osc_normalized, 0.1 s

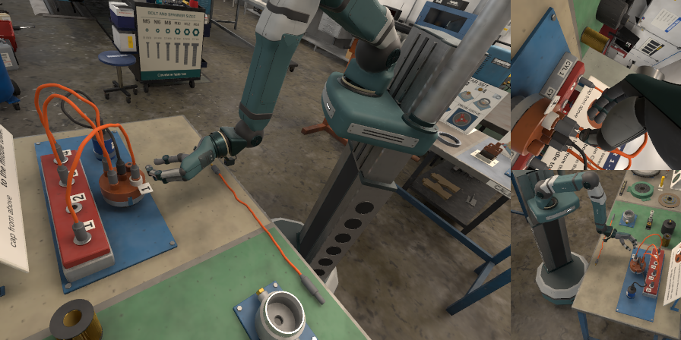R 547 345 975, 95 0 -30, 0 100 0, 21, tips 15 29 125, 21 65 125, 4 65 125. Base. Camera 356 800 1403, -6 -77 -63, -97 -10 21

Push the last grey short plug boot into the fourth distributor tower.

[0.007, 0.001, -0.001, 0.000, 0.000, 0.000, 0.56, 0.000, 0.000, 0.000, 0.000, 0.000, 0.000, 0.000, 0.000, 0.000, 0.000, 0.000, 0.000]
